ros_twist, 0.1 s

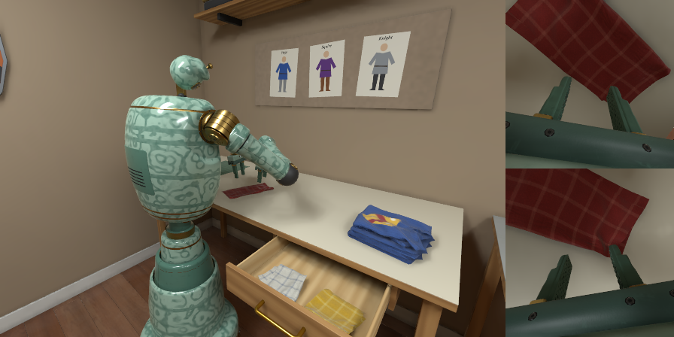R 464 -96 892, 16 27 -95, 96 19 22, 52. L 422 33 894, 8 -11 -99, -99 -10 -7, 49. Base. Camera -505 -884 1320, 72 63 -29, 66 -75 -1

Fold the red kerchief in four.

right_twist: {linear: {x: -0.039, y: 0.037, z: -0.019}, angular: {x: 0.15, y: 0.17, z: -0.55}}
right_gripper: {position: 0.052}
left_twist: {linear: {x: 0.040, y: 0.003, z: -0.028}, angular: {x: -0.16, y: 0.12, z: -0.42}}
left_gripper: {position: 0.052}
cmd_vel: {linear: {x: 0.000, y: 0.000}, angular: {z: 0.00}}
